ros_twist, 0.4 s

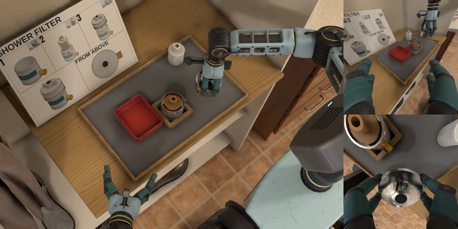R 496 -177 110, 0 1 -100, 74 -68 -1, 70, tips 19 -42 131, 19 44 131, -19 43 131, -19 -43 131. L 378 235 176, 65 -66 -38, -73 -68 -7, 112, tips 19 66 131, 19 -66 131, -19 -66 131, -19 66 131. Base. Camera 57 440 1400, 29 -31 -90, -63 -77 6

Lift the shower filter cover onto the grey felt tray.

right_twist: {linear: {x: 0.001, y: 0.000, z: -0.117}, angular: {x: 0.00, y: 0.01, z: -0.63}}
right_gripper: {position: 0.055}
right_thumb: {thumb_x: 0.000, thumb_y: 0.000, thumb_z: 0.000}
right_index: {index_x: 0.000, index_y: 0.000, index_z: 0.000}
right_middle: {middle_x: 0.000, middle_y: 0.000, middle_z: 0.002}
right_ring: {ring_x: 0.000, ring_y: 0.000, ring_z: 0.000}
left_twist: {linear: {x: 0.000, y: 0.000, z: 0.000}, angular: {x: 0.00, y: 0.00, z: 0.00}}
left_gripper: {position: 0.112}
left_thumb: {thumb_x: 0.000, thumb_y: 0.000, thumb_z: 0.000}
left_index: {index_x: 0.000, index_y: 0.000, index_z: 0.000}
left_middle: {middle_x: 0.000, middle_y: 0.000, middle_z: 0.000}
left_ring: {ring_x: 0.000, ring_y: 0.000, ring_z: 0.000}
cmd_vel: {linear: {x: 0.000, y: 0.000}, angular: {z: 0.000}}
